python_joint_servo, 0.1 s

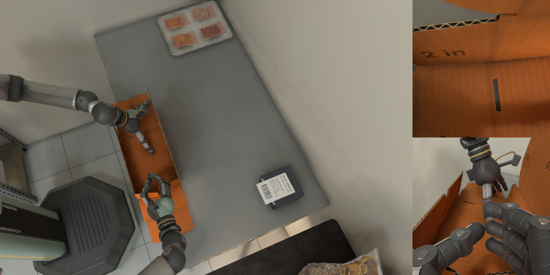R joints 30 45 -53 78 -50 47 88, 475 -101 853, -1 99 -12, 95 5 29, 0, tips 0 -5 141, 23 11 145, 0 12 146, -23 11 145. L joints 8 26 -34 107 -23 -68 141, 538 131 766, 54 -6 -84, -20 -98 -6, 126, tips 0 103 125, 23 -102 129, 0 -102 129, -23 -102 128. Torso joints 748. Base. Camera 546 -430 1929, 14 35 -93, 92 -39 0
right.servo_j([0.527, 0.793, -0.926, 1.368, -0.878, 0.828, 1.533])
right.gripper.move(0.000)
right.move_thumb(0.000, -0.005, 0.141)
right.move_index(0.023, 0.011, 0.145)
right.move_middle(0.000, 0.012, 0.146)
right.move_ring(-0.023, 0.011, 0.145)
left.servo_j([0.142, 0.453, -0.588, 1.866, -0.397, -1.195, 2.468])
left.gripper.move(0.126)
left.move_thumb(0.000, 0.103, 0.125)
left.move_index(0.023, -0.102, 0.129)
left.move_middle(0.000, -0.102, 0.129)
left.move_ring(-0.023, -0.102, 0.128)
torso.move(0.748)
base.move(0.000, 0.000, 0.000)

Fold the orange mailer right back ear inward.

right.servo_j([0.531, 0.778, -0.946, 1.331, -0.871, 0.853, 1.495])
right.gripper.move(0.010)
right.move_thumb(0.000, -0.014, 0.144)
right.move_index(0.023, 0.014, 0.146)
right.move_middle(0.000, 0.014, 0.146)
right.move_ring(-0.023, 0.013, 0.146)
left.servo_j([0.179, 0.503, -0.697, 1.834, -0.314, -1.166, 2.443])
left.move_thumb(0.000, 0.086, 0.138)
left.move_ring(-0.023, -0.084, 0.140)
torso.move(0.746)
